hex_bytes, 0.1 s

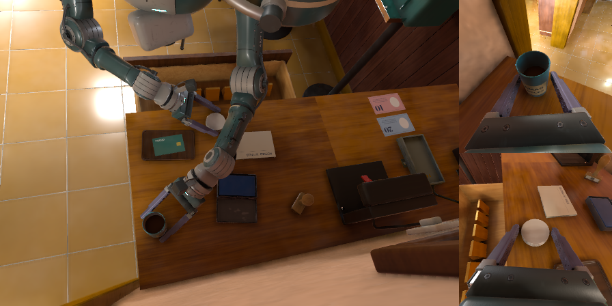R 81 751 397, 82 57 -7, -8 0 -100, 70. L -63 730 84, -61 55 -57, -68 0 73, 64. Camera 1667, 15 92 36, 99 -17 0

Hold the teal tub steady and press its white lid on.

8008008008008008002CD800800800800800800400
